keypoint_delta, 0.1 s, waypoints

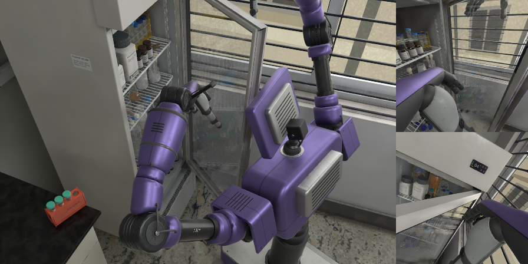R 159 753 1539, -20 98 -9, -82 -11 56, 168, tips 26 -19 216, 37 182 218, 7 183 219, -22 184 213, -49 181 180. L 50 1051 1202, 54 83 16, 30 -1 -95, 145, tips 27 3 218, 41 -168 220, 11 -168 219, -17 -70 116, -38 -69 105. Camera 1393, 0 70 71, 100 0 0

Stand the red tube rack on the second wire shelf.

R500500501t500500500i500500500m500500500r500500500l500500500 L450502469468518525468520465t500484500i500516500m500516500r500500500l500500500
